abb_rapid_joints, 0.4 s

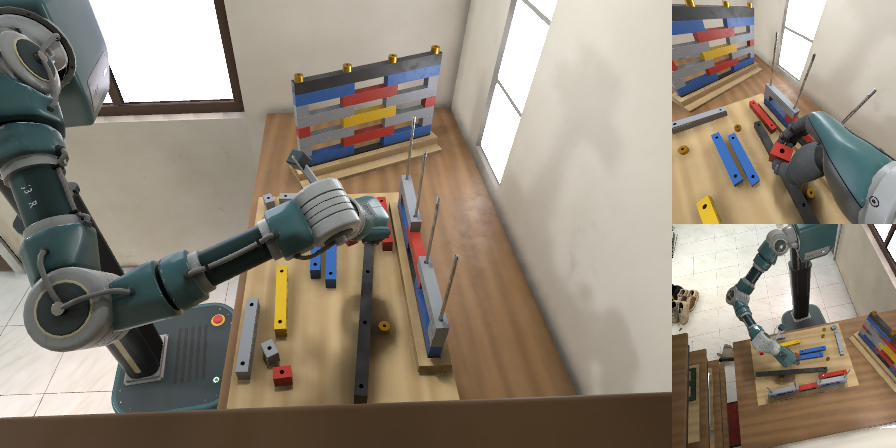R joints 22 54 -16 95 85 -69 -5, 522 -259 191, -17 37 -91, 91 41 -1, 17, tips 16 31 124, 23 63 125, 6 62 125, -10 42 57, -21 41 52. Torso joints 770. Base. Camera 417 -797 743, 11 71 -70, 99 -17 -2
MoveAbsJ [22.1,54.4,-15.5,95.0,85.1,-68.9,-5.3], vmax, fine, tool0;
g_MoveTo 16.9;
Set_thumb [15.6,30.8,124.0];
Set_index [23.4,63.1,125.4];
Set_middle [6.5,62.3,125.4];
Set_ring [-10.1,41.7,56.8];
Set_little [-21.5,40.9,51.6];
Set_torso [769.7];
Set_base [0.0,0.0,0.0];

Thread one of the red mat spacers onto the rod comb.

MoveAbsJ [34.6,47.0,-23.3,101.3,67.6,-71.0,22.5], vmax, fine, tool0;
g_MoveTo 2.0;
Set_thumb [16.3,46.7,118.9];
Set_index [22.4,55.3,123.2];
Set_middle [6.0,53.6,121.5];
Set_ring [-10.5,42.0,56.6];
Set_little [-21.1,41.1,51.4];
Set_base [0.1,0.1,0.0];
